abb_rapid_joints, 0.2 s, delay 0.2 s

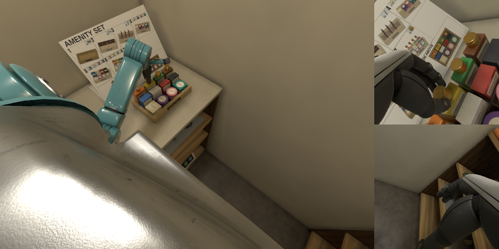R joints -46 -1 9 104 -21 -23 41, 138 -321 735, 0 0 -100, 88 -48 0, 96, tips 15 -12 123, 21 106 124, 4 106 125. L joints 7 23 23 107 -4 -91 39, 391 528 975, -1 0 -100, -49 -87 1, 18, tips 16 -29 124, 24 -62 125, 6 -63 124. Torso joints 431. Base. Head 40 58. Camera 85 44 1473, 40 34 -85, 65 -76 0
T_ROB_R: MoveAbsJ [-45.7,-1.0,9.0,103.9,-21.1,-22.9,40.7], vmax, fine, tool0;
T_ROB_R: g_MoveTo 96.0;
T_ROB_R: Set_thumb [15.0,-12.0,123.1];
T_ROB_R: Set_index [21.2,105.6,124.2];
T_ROB_R: Set_middle [4.1,106.3,125.3];
T_ROB_L: MoveAbsJ [6.9,22.6,23.0,107.3,-3.7,-91.3,38.8], vmax, fine, tool0;
T_ROB_L: g_MoveTo 18.1;
T_ROB_L: Set_thumb [15.5,-29.4,124.0];
T_ROB_L: Set_index [24.0,-62.4,124.9];
T_ROB_L: Set_middle [6.5,-62.6,124.3];
Set_torso [431.1];
Set_base [0.0,0.0,0.0];
Set_head [40.2,58.2];

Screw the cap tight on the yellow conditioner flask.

T_ROB_L: MoveAbsJ [-4.7,37.3,29.3,101.3,42.8,-73.0,-6.7], vmax, fine, tool0;
T_ROB_L: g_MoveTo 2.2;
T_ROB_L: Set_thumb [17.4,-53.7,115.3];
T_ROB_L: Set_index [22.0,-49.6,120.9];
T_ROB_L: Set_middle [5.4,-52.1,120.4];
Set_head [40.1,58.2];
